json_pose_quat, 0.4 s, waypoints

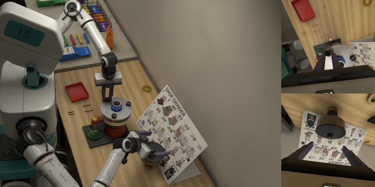R 603 -155 174, 78 34 -53, -40 92 1, 128. L 397 130 208, 0 0 -100, 100 2 0, 23. Base. Camera 171 -1042 1434, 23 68 -70, 97 -21 12
{"right": {"position": [0.603, -0.155, 0.174], "rotation": [0.475, -0.174, 0.856, 0.102], "gripper": 0.128}, "left": {"position": [0.397, 0.130, 0.208], "rotation": [0.001, 0.698, 0.716, -0.001], "gripper": 0.023}, "base": [0.000, 0.000, 0.000]}

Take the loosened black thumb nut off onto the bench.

{"left": {"position": [0.397, 0.130, 0.212], "rotation": [0.001, 0.663, 0.748, -0.001], "gripper": 0.000}}
